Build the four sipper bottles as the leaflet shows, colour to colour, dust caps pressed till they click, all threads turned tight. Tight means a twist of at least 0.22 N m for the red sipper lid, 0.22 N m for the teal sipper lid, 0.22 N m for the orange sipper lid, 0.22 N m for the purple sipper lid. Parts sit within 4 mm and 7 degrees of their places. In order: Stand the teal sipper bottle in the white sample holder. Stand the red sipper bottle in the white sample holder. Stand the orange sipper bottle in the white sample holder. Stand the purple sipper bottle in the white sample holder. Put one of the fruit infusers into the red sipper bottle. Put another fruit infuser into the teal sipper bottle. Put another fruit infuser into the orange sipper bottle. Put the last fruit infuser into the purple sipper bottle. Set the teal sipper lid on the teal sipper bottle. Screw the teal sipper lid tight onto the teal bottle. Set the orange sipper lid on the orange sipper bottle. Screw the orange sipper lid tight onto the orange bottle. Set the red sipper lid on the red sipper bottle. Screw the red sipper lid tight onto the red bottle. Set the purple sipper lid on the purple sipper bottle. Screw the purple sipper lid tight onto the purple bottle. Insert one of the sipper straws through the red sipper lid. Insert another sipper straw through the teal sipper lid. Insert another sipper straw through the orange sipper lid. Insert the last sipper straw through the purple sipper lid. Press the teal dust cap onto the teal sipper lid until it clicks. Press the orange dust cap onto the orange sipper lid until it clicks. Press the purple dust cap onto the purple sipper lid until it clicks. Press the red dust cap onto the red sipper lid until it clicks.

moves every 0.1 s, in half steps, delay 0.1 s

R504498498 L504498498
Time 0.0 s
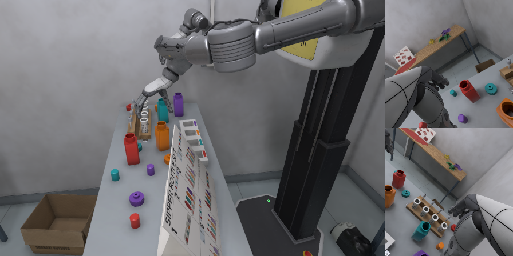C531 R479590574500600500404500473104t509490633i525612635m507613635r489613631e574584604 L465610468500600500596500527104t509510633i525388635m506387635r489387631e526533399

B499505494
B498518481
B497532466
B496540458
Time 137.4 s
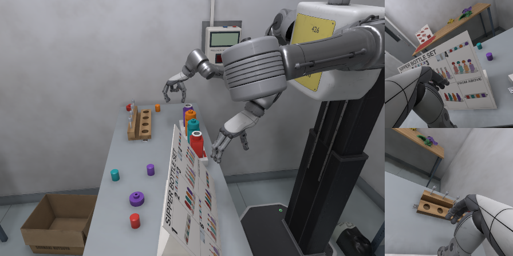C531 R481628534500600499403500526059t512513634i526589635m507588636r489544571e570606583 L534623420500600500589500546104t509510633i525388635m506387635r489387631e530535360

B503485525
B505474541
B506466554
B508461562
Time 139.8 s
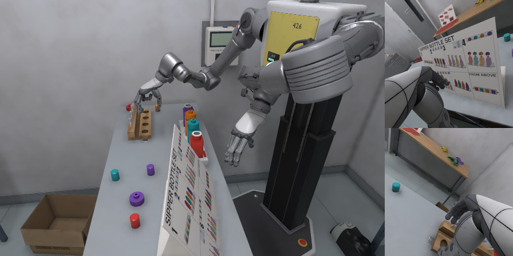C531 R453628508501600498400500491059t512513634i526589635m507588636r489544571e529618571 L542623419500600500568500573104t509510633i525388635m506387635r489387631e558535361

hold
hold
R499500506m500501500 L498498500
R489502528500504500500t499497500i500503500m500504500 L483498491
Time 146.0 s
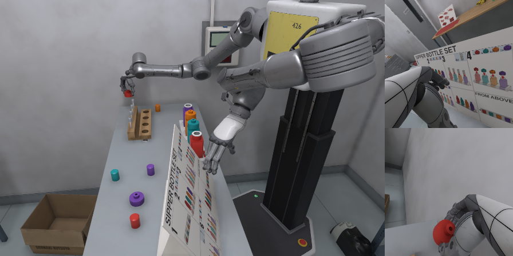C531 R407639598500600501418499557043t514520634i526580635m507579635r489546561e517602586 L524622409500600500568500573104t509510633i525388635m506387635r489387631e564527357

R547438419498464500500t501517497
R557466403498460498500t501517497
R560484395498456498500t501517497
R560494393498454498500t501517497e537516511
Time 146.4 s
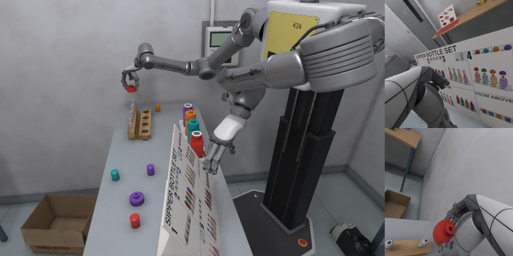C531 R418630578499600501405499530043t514520634i526580635m507579635r489546560e525606590 L524622409500600500568500573104t509510633i525388635m506387635r489387631e564528357

R562496394498454498500t501517497e530510512
R562496394496452497500t501517497
R564496394496448497500t501517497
R566494394496446497500t501517497
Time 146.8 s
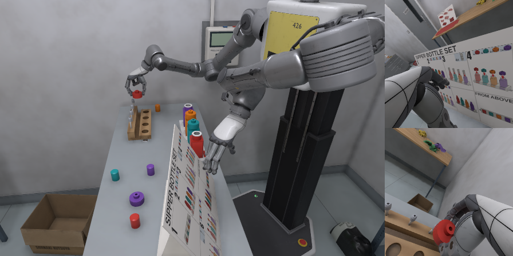C531 R431630556500600501400500494043t514520634i526580635m507579635r489546560e532608593 L524622409500600500568500573104t509510633i525388635m506387635r489387631e564528357

R568494397496448499500t501517497
R570494397498448500500t501517497
R574496398498446498500t501517497
R577496402496446497500t501517497
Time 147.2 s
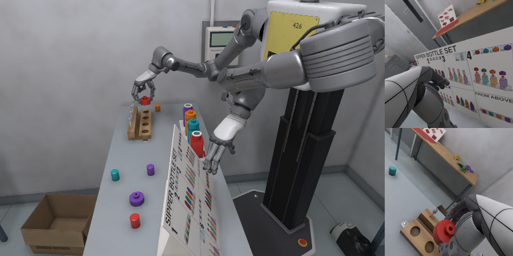C531 R446629533500600500410500456043t514520634i526580635m507579635r489546560e535608594 L524622409500600500568500573104t509510633i525388635m506387635r489387631e564528357

R579494405496446497500t501517497
R580494407498448498500t501517497
R582494407498448498500t501517497
R586496408496450497500t500517497
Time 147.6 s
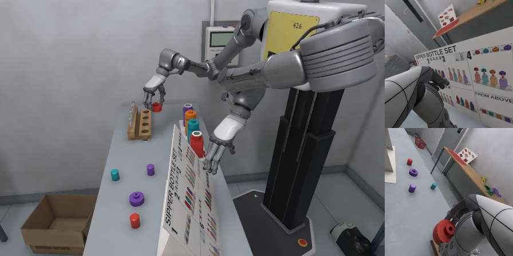C531 R463628513501600500434501425043t514520634i526580635m507579635r489546560e533607594 L524622409500600500568500573104t509510633i525388635m506387635r489387631e564528357

R588494410496452497500t500517497
R589494415498454500500t500517497e480510474
R591494415498456500500t500517497e480514464
R593496416498458498500t500517497e475514457
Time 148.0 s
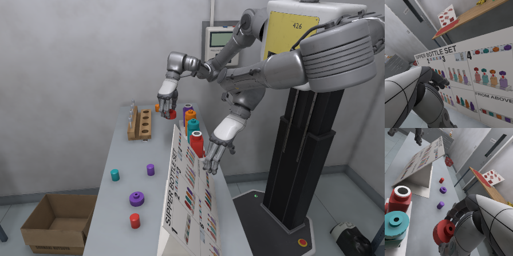C531 R482627495500600500463500407043t514520634i526580635m507579635r489546560e529609589 L524622409500600500568500573104t509510633i525388635m506387635r489387631e564528357

R591496415498462498500t500517497e475516451
R591498417498466498500t500517497e476522441
R586500418498470498500t500517497i499491499e481524436
R569512435498476498500t500517497
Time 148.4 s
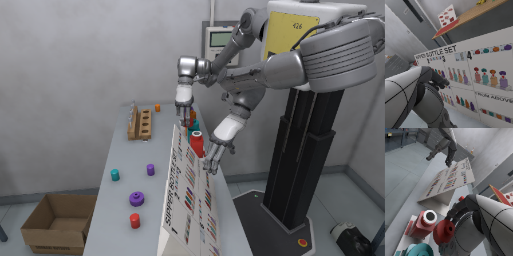C531 R501628477501600500488500401043t514520634i526580635m507579635r489546560e525613577 L524622409500600500568500573104t509510633i525388635m506387635r489387631e564528357

R546518458498484498500t500517497
R524514480t500517496
R507504495498498500500t500517496
Rt500517497
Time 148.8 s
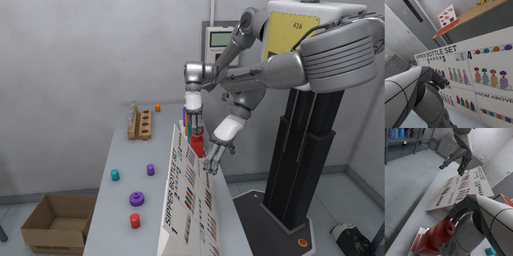C531 R507630471502600500495500400043t514520634i526580636m507579635r489546560e526615573 L524622409500600500568500573104t509510633i525388635m506387635r489387631e564528357

Rt500517497i499490498
Rt500517497
Rt500517497
R502500500t500517497
R502502502t500517497
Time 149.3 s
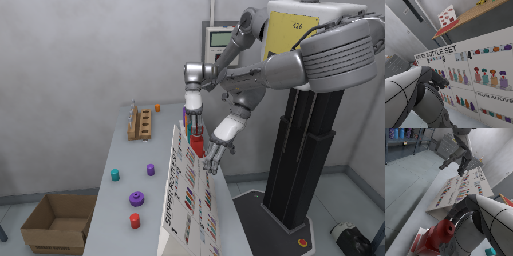C531 R507630471502600499495499400043t514520634i526580635m507579635r489546560e526615573 L524622409500600500568500573104t509510633i525388635m506387635r489387631e564528357

Rt500517497
Rt500517497
Rt500517497
Rt500517497
R502500500t500517497
R500502500498500500500t500517497
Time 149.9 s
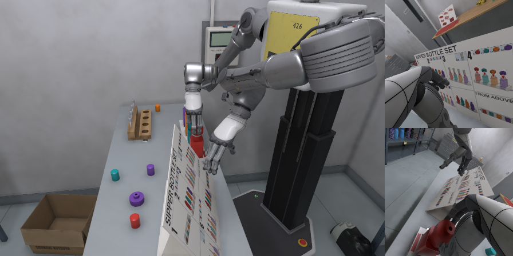C531 R507631471502600499495499400043t514520634i526580635m507579635r489546560e526615574 L524622409500600500568500573104t509510633i525388635m506387635r489387631e564528357

R500508500t500517497
R502512502t500517497
R502516500t500517497
R502522500t500517497
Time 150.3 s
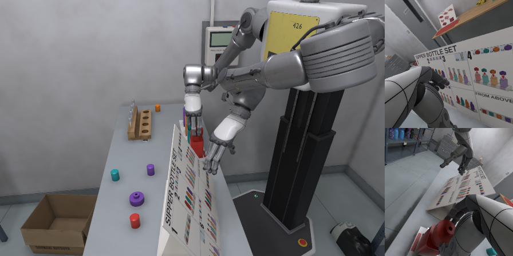C531 R506634471502600499495499400043t514520634i526580635m507579635r489546560e528616575 L524622409500600500568500573104t509510633i525388635m506387635r489387631e564528357

R502520500t500517497
Rt500517497
Rt500518497
Rt500518497
Rt500518497
